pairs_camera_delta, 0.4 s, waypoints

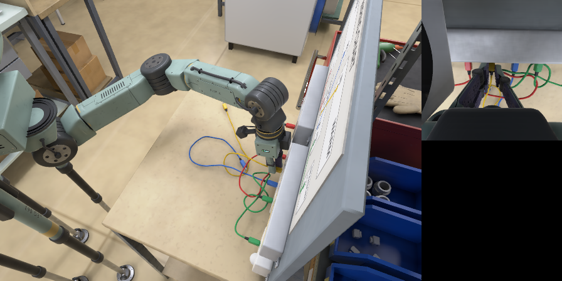R 173 68 730, 23 63 74, -37 76 -53, 11. Base. Camera 716, -4 -59 -81

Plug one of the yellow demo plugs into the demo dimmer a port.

position x=-1 y=+0 z=+0 rotation rx=-0.1 ry=+0.2 rz=+0.1 grip=+10 | base forward=+0 left=+0 turn_left=+0.0
